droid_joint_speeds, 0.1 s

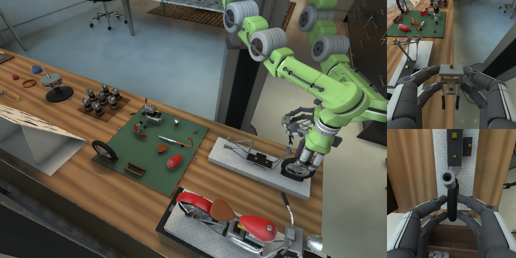R joints -27 39 27 28 141 109 15, 627 57 124, 10 -3 -99, -91 41 -10, 17, tips 18 -15 146, 18 18 147, -18 17 147, -18 -15 146. L joints 5 -3 64 27 105 -146 38, 457 59 133, -34 -70 -63, -90 43 1, 38, tips 18 27 146, 18 -28 146, -18 -26 146, -18 26 146. Torso joints 778. Base. Camera 989 -327 689, -66 1 -75, -1 100 2

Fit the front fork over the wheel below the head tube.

[0.00, 0.00, 0.00, 0.00, 0.00, 0.00, 0.00, 0.82, 0.000, -0.052, 0.000, 0.000, 0.036, -0.001, 0.000, 0.036, -0.001, 0.000, -0.044, -0.002, 0.00, 0.00, 0.00, 0.00, 0.00, 0.00, 0.00, 0.81, 0.000, 0.000, 0.000, 0.000, 0.000, 0.000, 0.000, 0.000, 0.000, 0.000, 0.000, 0.000, 0.000, 0.000, 0.000, 0.00]
